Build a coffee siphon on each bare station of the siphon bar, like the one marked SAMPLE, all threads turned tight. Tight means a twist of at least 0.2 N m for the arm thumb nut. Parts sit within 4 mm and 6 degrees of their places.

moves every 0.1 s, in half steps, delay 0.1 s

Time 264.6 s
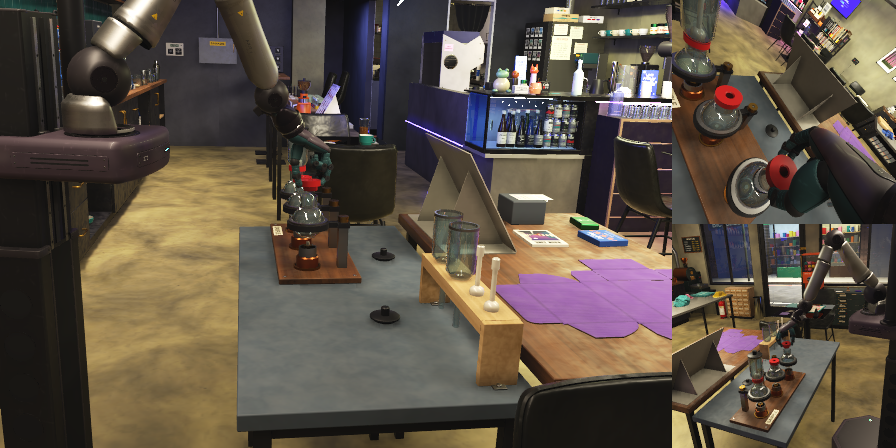C516 R485582637501600499581500559042t515519624i523576625m506577625r490542559l478540553e435452590

Rr500500501l501500501
Rt500503499r500499502
Ri500500499r500499502l500500502
Rt500502499i500501500m500498499r500499502l500499502
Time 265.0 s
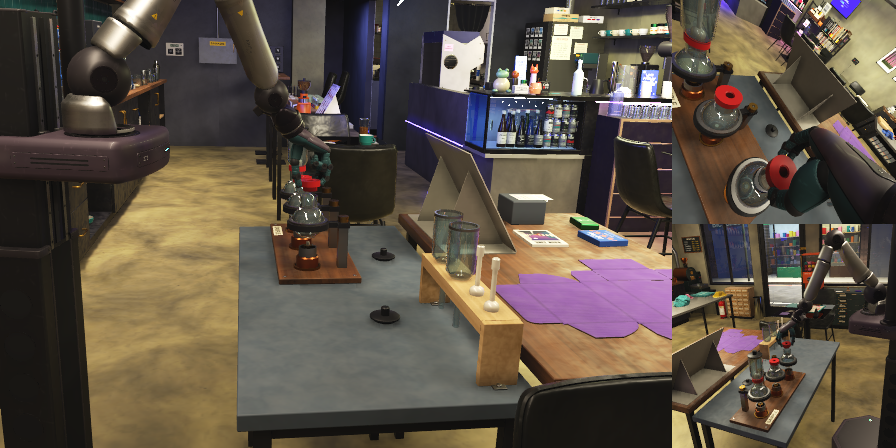C516 R485582637501600499581500559043t515518624i524576625m506577626r490541560l479540554e435452589

R497498497502498501500i500500501r500500502
R495502496507498505500t500507499i500498500m500496499r500500501
R496508494511500509500t500511499i500495500m500494499r500501498l501501498
R496510494511500509500i500496499
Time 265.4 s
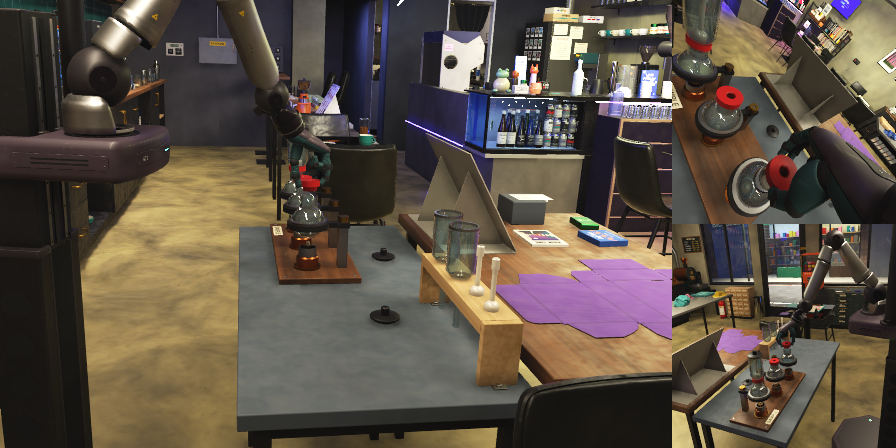C516 R485583637499600502580500560042t515519624i524576625m506577625r490541561l478540555e438453586

R497512497t500508499r500501497l501501498
R498512499t500506499i499498499m500495499r500501497l500501498
R496516500t500504499i499499500m500496499r500500498
R498516499t500503499i499500500m500497499r500500501l500500501
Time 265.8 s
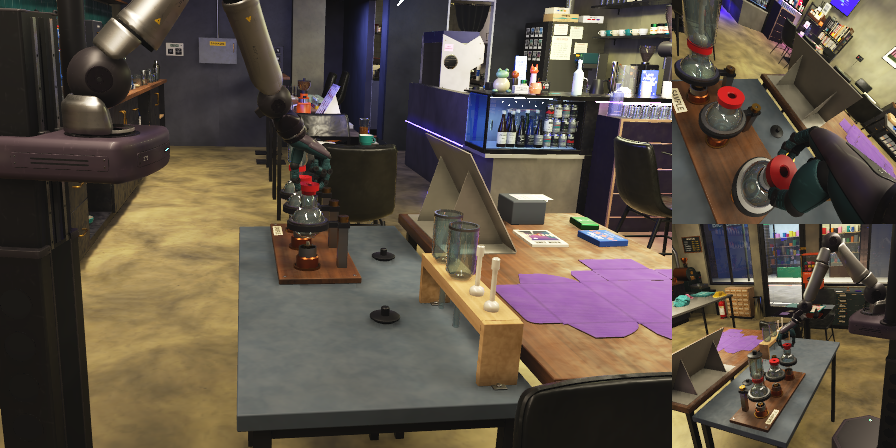C516 R485585637496600505580500560042t515519624i523576625m506577625r490542558l478541553e442455582

R499514497t500503500r500499502
R499512497t500504500r500499503l501499502
R497512497i500499500r500500501l500499501
Rt500502500m500499500r500500499l500500499
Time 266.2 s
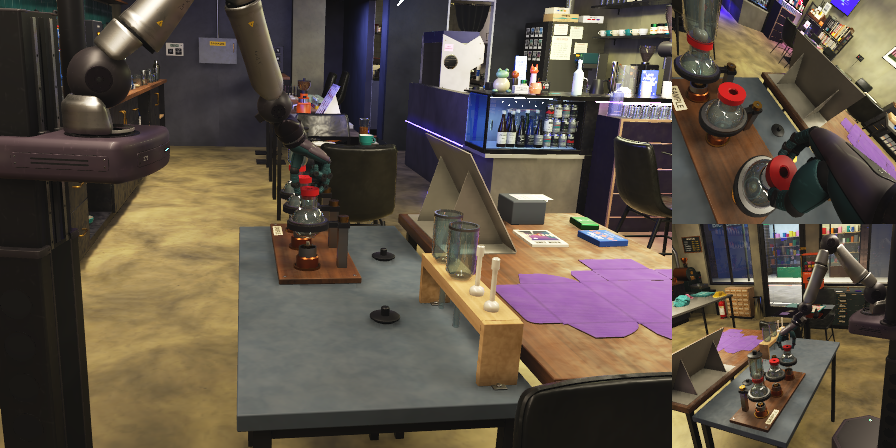C516 R485588637496600505580500560043t515519624i523576625m506577625r490541561l479540555e444457583

Rt500499500i500501500m500501500
Rt500497500i500504500m500503500l500501499
Rt500495500i500506500m500505500
Rt500493500i500506500m500506500r500500502l501499502
